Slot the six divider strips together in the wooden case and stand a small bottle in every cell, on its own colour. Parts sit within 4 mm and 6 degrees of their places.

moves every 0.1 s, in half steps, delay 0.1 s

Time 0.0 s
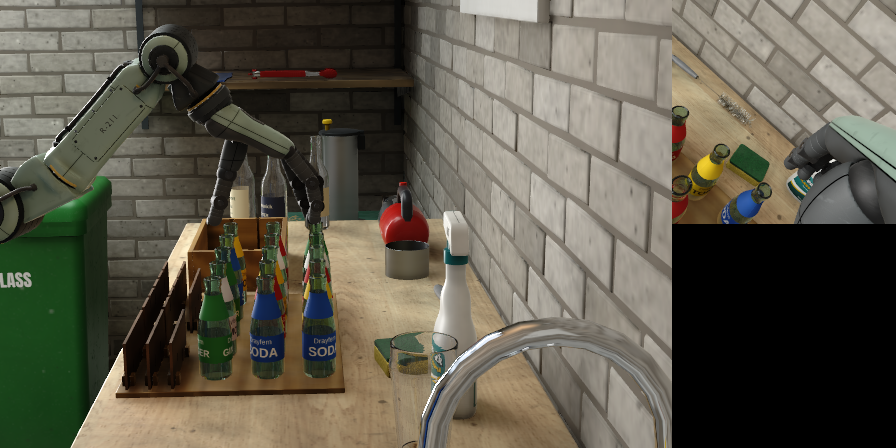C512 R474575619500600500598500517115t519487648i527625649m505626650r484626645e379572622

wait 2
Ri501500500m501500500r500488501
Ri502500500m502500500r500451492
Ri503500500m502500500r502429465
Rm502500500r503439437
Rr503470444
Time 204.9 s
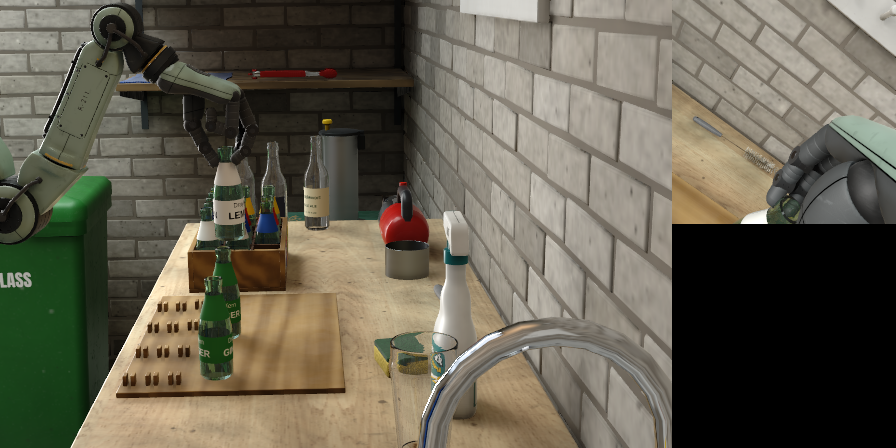C512 R456562672516599502599484505016t519537648i531571649m508573649r486551568e370582664

R515518599504484502500
R515518599504486502500
R515516599504486502500t503519494i498493498r500501500
R515516599504484502500
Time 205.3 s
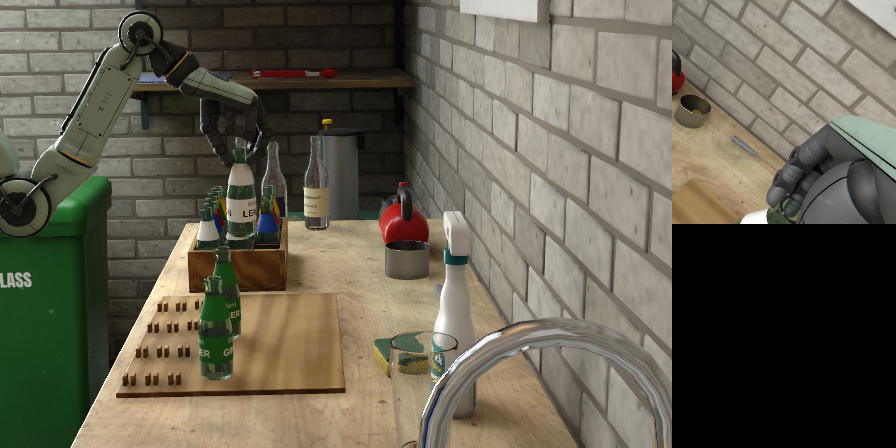C512 R459566694513599506598487516016t519537648i531571649m508573649r486551568e371582673

R514516598504484502500
R514516598504484500500
R514518598504484500500
R515518599504486502500
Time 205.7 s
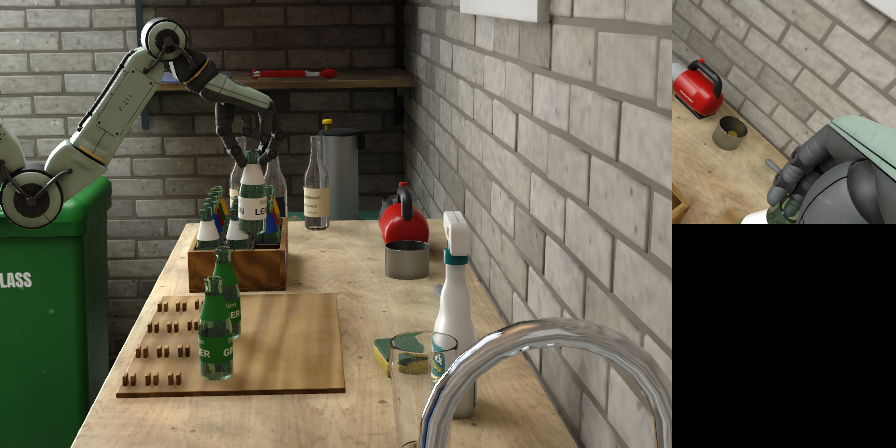C512 R462570714510599509596488527016t519537648i530572649m508573649r486552567e372580681

R517516598504486502500
R517516598504486502500
R515518592506486501500
R511522566504488500500
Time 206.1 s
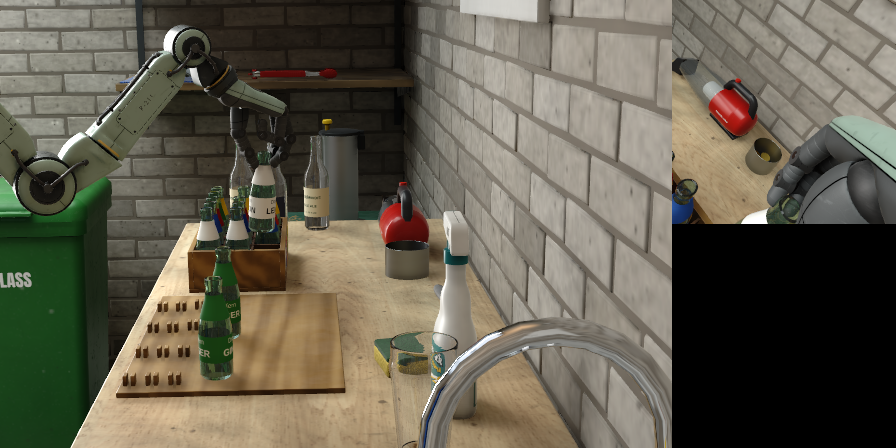C512 R466574739506599512592490538016t519537648i530572649m508573649r486552567e375576689

R504524537502492499500
R501516513
hold
hold
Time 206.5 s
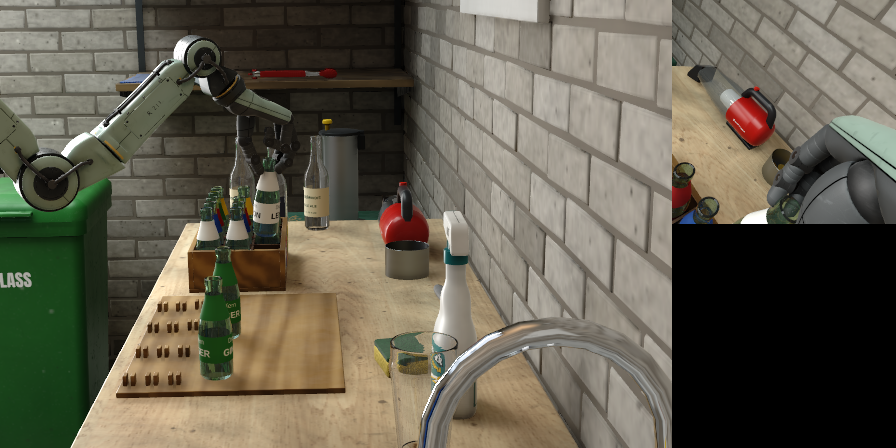C512 R467579747505599513590490543016t519537648i530572649m508573649r486552567e375575692

hold
R502516499503500501500
R502532496506500501500
R501538497
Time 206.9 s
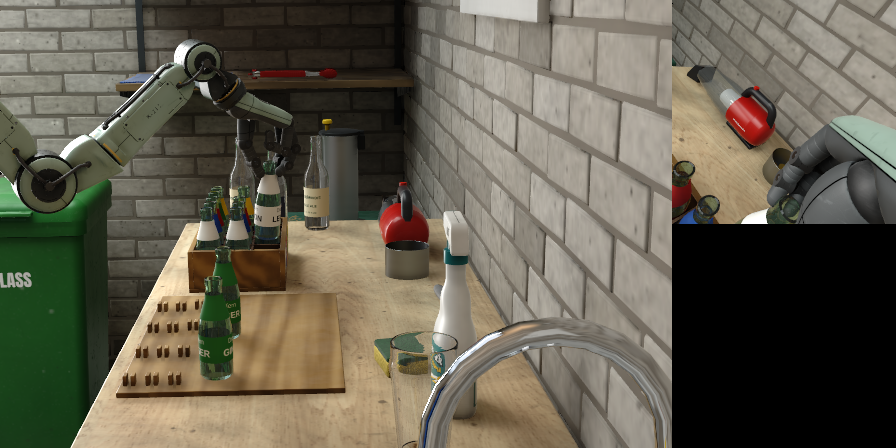C512 R467580747505599514590489542016t519537648i530572649m508573649r486552567e374576692

R499532498
R501518497
R503510498
R498510501497500499500
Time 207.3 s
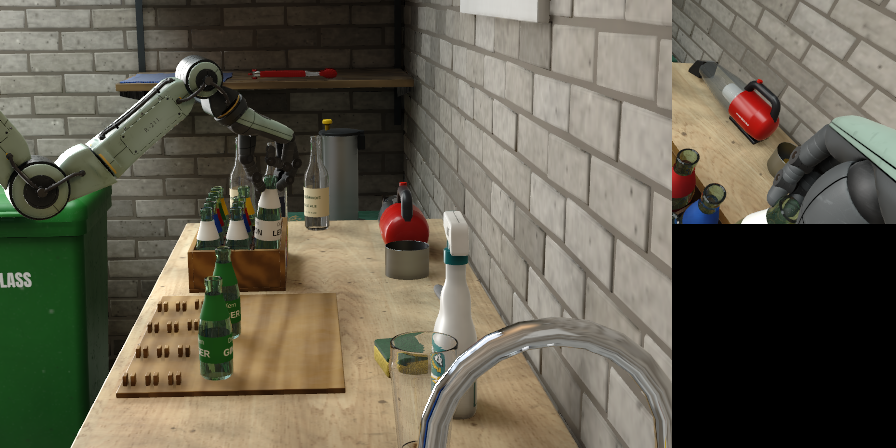C512 R467587746505599516590489542016t519537648i530572649m508573649r486552567e372578690

R492518505495500496500
R484536512491500489500
R480552517488500484500
R483554515490500487500
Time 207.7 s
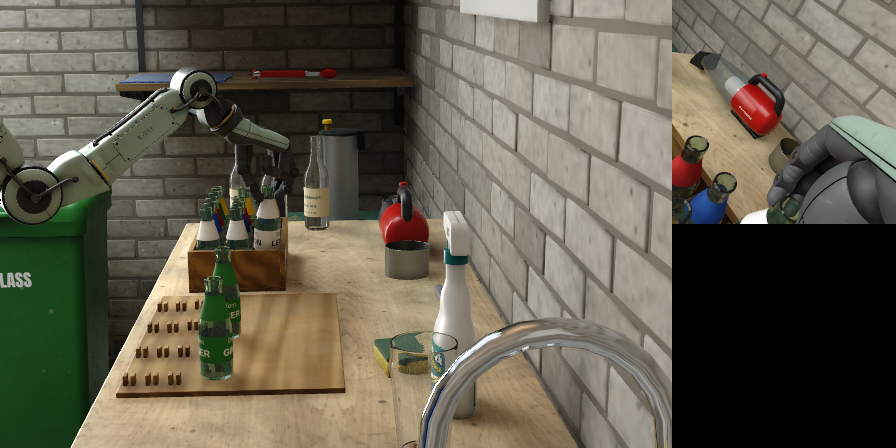C512 R466594748510599510589486543016t519537648i530572649m508573649r486552567e368580690

R490546506494500494500
R497530502t503519495m499490496
R500516500
hold
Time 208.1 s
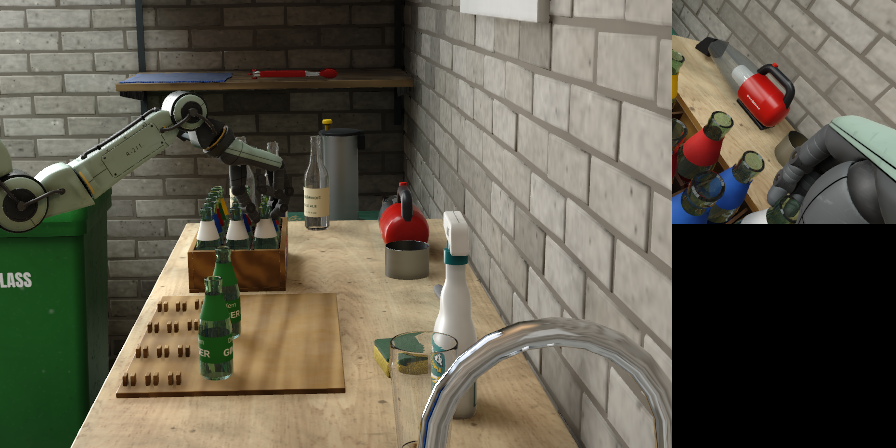C512 R464603749514599506589484543016t520537648i530572649m508573649r486552567e362584690

hold
hold
hold
Rt501514496i499494498m500493497
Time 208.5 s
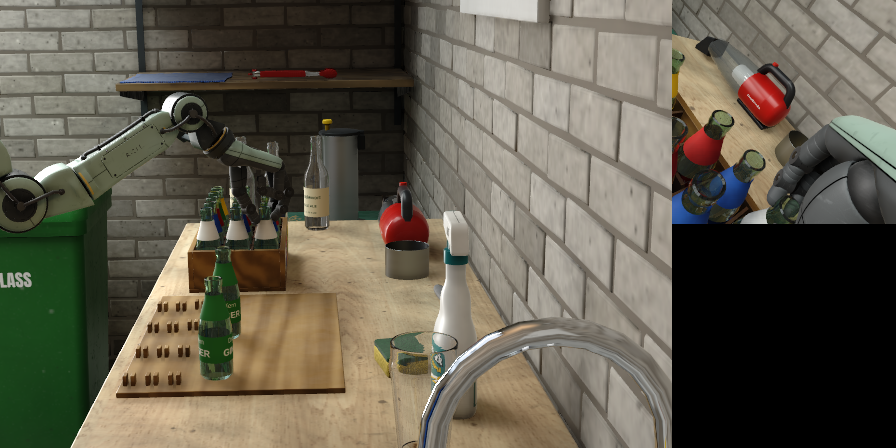C512 R464603749514599507589484543016t520537649i530572650m508573649r486552567e362584690

R499498498t500505499i500498499m500497499
Rt500499500i500501500m500501500
R500496500
R500494500i500501500m500501500
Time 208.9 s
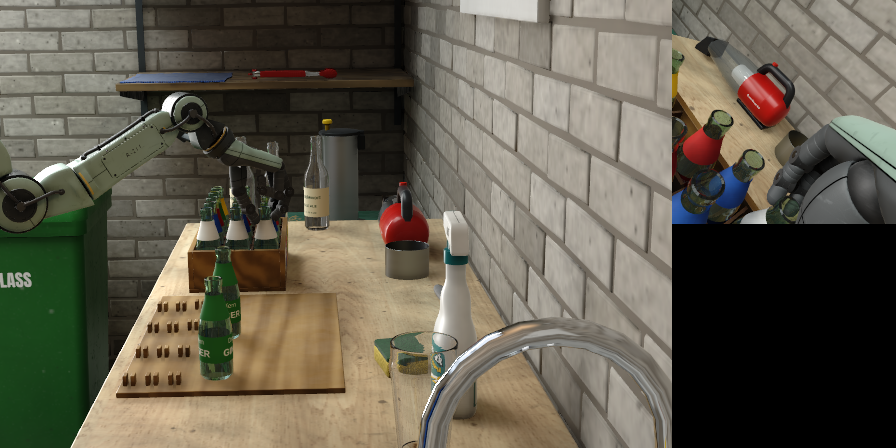C512 R464603749514599507589484543019t520535649i531573650m508574650r486552567e361584690

R500490500t500500499i500501500m500501500
R500474500t500498500i500503500m500503500
R498458497t500493500i500508500m500508500r500498503
R495454473499504498500t500490500i500511500m500510500r500497507
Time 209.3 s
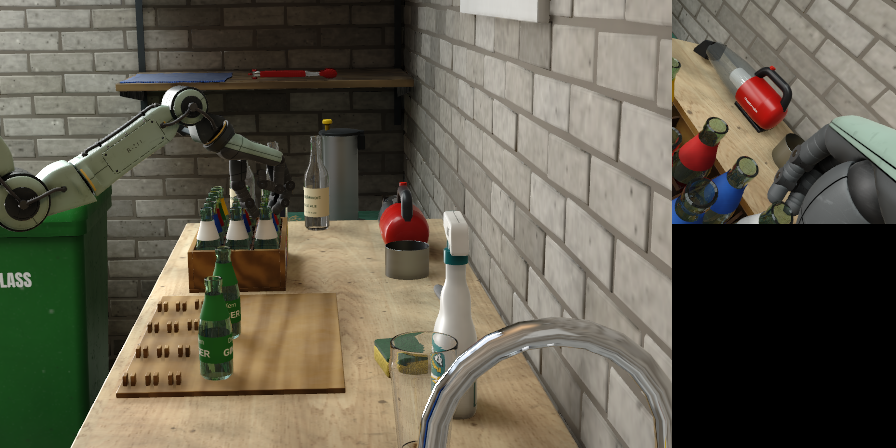C512 R464598749514599507589484543023t520534648i531576650m508576650r486552568e362583690

R492460441499510498500t500493500r500497508
R487476416500514500500r500498507
R487492400500516500500m500502500r500500505
R486498395500516500500r500500504
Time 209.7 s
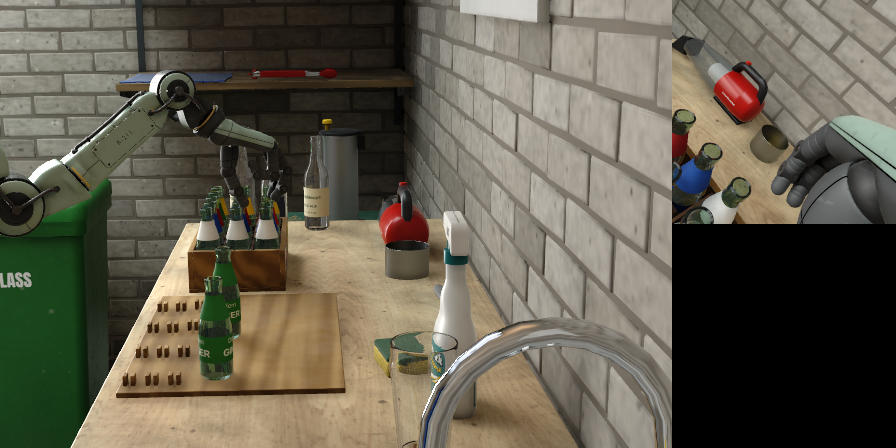C512 R462591735516599506592483536040t520526649i531586650m508585650r486548576e361585687

R485498394500516500500
R487500393500516500500
R485500394500516500500
R485500394500518500500
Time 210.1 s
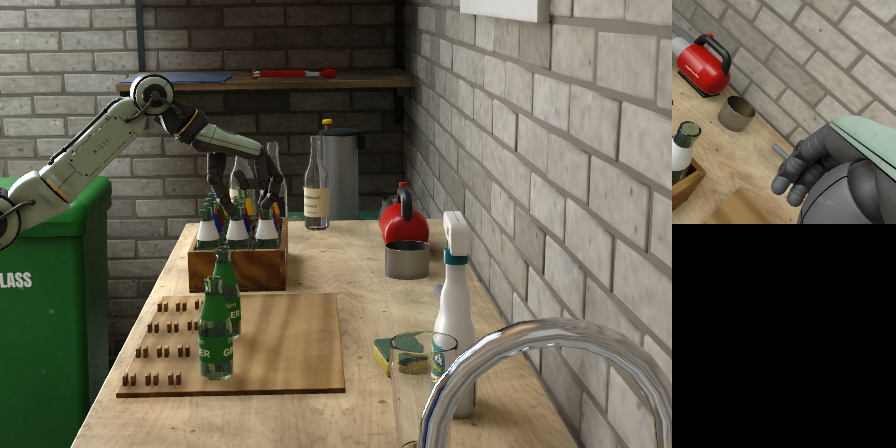C512 R459591711517598505595482524041t520526649i531586650m508586650r486548579e355589678

R487498393499518498500
R486498395497518499500
R486500395498516501500
R486500395500516500500
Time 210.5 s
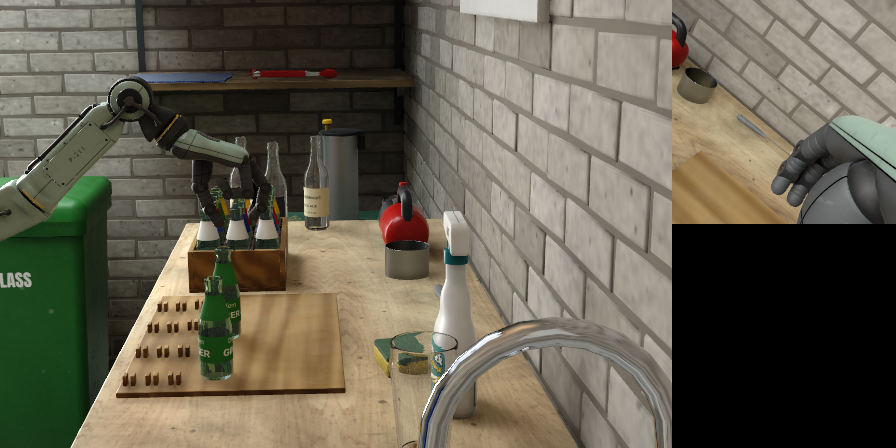C512 R456590690519598503597481513041t520526649i531586650m508586650r486548580e349591670

R487500400499516498500
R490506424497514499500
R494512452498510501500
R498512478
